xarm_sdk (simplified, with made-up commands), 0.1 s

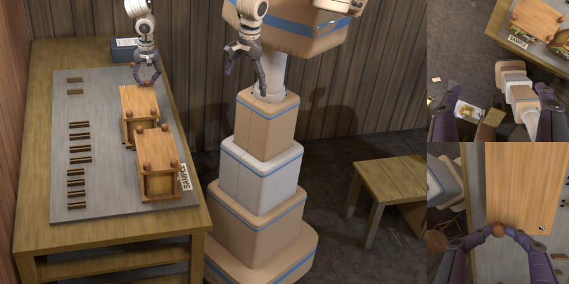R 348 -317 168, 1 -1 -100, 87 -50 1, 19, tips 0 -17 146, 0 18 147. L 360 195 418, 0 0 -100, 0 -100 0, 126, tips 0 75 146, 0 -74 147. Base. Camera 1336 1091 1205, -55 -57 -61, -74 67 4
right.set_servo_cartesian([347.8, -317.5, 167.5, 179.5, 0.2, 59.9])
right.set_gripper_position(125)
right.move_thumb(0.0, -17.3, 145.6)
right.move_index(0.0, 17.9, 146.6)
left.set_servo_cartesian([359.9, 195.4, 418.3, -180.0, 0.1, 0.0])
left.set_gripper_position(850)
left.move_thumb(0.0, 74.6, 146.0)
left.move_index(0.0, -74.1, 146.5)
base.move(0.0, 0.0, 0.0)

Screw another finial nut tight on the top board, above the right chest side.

right.set_servo_cartesian([348.1, -317.2, 167.9, 179.5, 0.1, 61.4])
right.set_gripper_position(32)
right.move_thumb(0.0, -18.3, 145.6)
right.move_index(0.0, 16.9, 146.6)
left.set_servo_cartesian([359.7, 195.4, 418.4, -180.0, 0.1, 0.0])
